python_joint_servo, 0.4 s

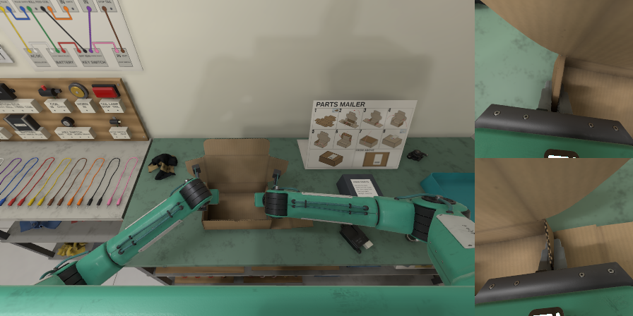R joints 47 35 -91 108 14 -72 86, 526 -115 18, 56 1 -83, 1 -100 0, 2. L joints 18 25 -49 111 11 -88 53, 503 119 41, 42 1 -91, 2 -100 0, 8. Torso joints 711. Base. Head 0 50. Camera 124 0 739, 64 0 -76, 0 -100 0
right.servo_j([0.827, 0.613, -1.585, 1.878, 0.236, -1.263, 1.499])
right.gripper.move(0.002)
left.servo_j([0.314, 0.440, -0.852, 1.945, 0.191, -1.538, 0.927])
left.gripper.move(0.008)
torso.move(0.711)
base.move(0.000, 0.000, 0.000)
head.move(0.001, 0.873)

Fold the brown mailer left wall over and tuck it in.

right.servo_j([0.811, 0.607, -1.598, 1.855, 0.206, -1.237, 1.508])
right.gripper.move(0.000)
left.servo_j([0.299, 0.436, -0.864, 1.911, 0.149, -1.484, 0.943])
torso.move(0.709)
